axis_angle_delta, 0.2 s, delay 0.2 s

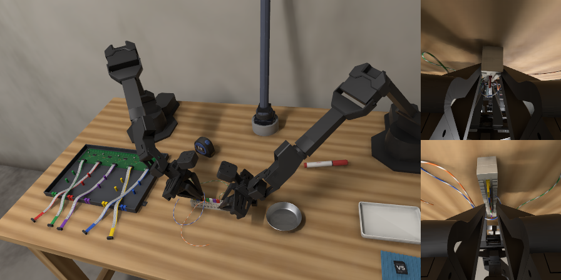R 401 -119 51, -2 62 -78, -100 -4 0, 14. L 399 -53 22, 4 -76 -65, 100 6 0, 19. Camera 956 229 795, -69 -34 -64, -31 94 -16

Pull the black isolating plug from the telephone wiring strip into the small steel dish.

right position: 0.0 0.0 0.0; rotation: -0.89 -0.44 0.09 0.1; gripper: 0.0
left position: 0.0 0.0 0.0; gripper: 0.9
